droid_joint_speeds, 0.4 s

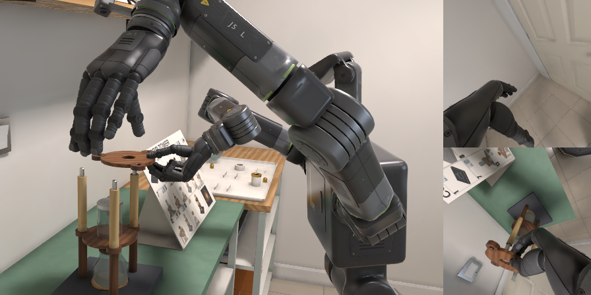R joints 120 7 -85 107 58 -99 -84, 510 48 316, 100 1 4, 4 1 -100, 2, tips 16 37 124, 24 54 126, 8 54 125, -10 43 56, -22 42 51. L joints 150 40 -110 51 74 -109 55, 519 482 467, 0 0 -100, -47 -88 0, 96, tips 15 12 123, 21 -106 124, 4 -106 125, -13 -107 122, -28 -104 102. Torso joints 204. Base. Camera 407 1069 597, -5 -97 -23, -100 4 6

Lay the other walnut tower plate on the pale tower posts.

[0.00, -0.30, -0.06, -0.47, -0.03, -0.03, 0.00, 1.00, 0.000, 0.000, 0.000, 0.000, 0.000, 0.000, 0.000, 0.000, 0.000, 0.000, 0.000, 0.000, 0.000, 0.000, 0.000, 0.00, 0.00, 0.00, 0.00, 0.00, 0.00, 0.00, 0.00, 0.000, 0.000, 0.000, 0.000, 0.000, 0.000, 0.000, 0.000, 0.000, 0.000, 0.000, 0.000, 0.000, 0.000, 0.000, 0.000, 0.000, 0.000, 0.000]
